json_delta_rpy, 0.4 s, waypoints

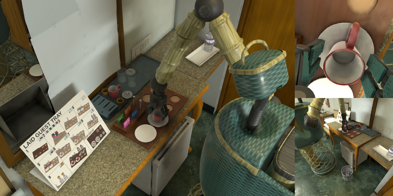R 562 -94 833, -1 0 -100, -99 -12 1, 74. Base. Camera -113 799 2178, 44 -52 -74, -76 -65 0

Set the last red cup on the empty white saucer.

{"arm": {"position": {"x": 0.1, "y": -0.3, "z": 15.8}, "rotation": {"roll": 0.2, "pitch": -0.1, "yaw": 0.2}}, "base": {"forward": 0.1, "left": 0.0, "turn_left": 0.0}}
